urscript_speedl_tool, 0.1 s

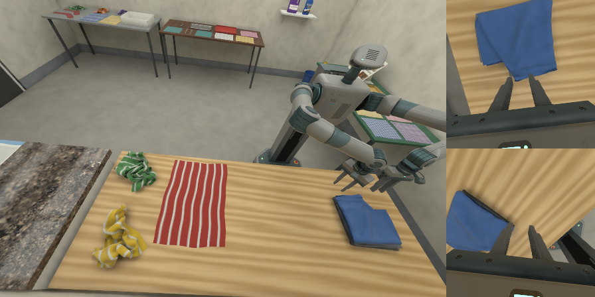R 728 759 409, 9 100 0, -44 4 90, 40. L 948 762 399, -1 99 -14, -100 0 6, 40. Base. Camera 1752, 8 77 63, 99 -11 0

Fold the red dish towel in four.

speedl(in_tool([0.000, 0.000, 0.000, 0.00, 0.00, 0.00]), a=5) # right
rq_move(176) # right
speedl(in_tool([0.000, 0.000, 0.000, 0.00, 0.00, 0.00]), a=5) # left
rq_move(175) # left
set_base([0.016, -0.161, -0.01])
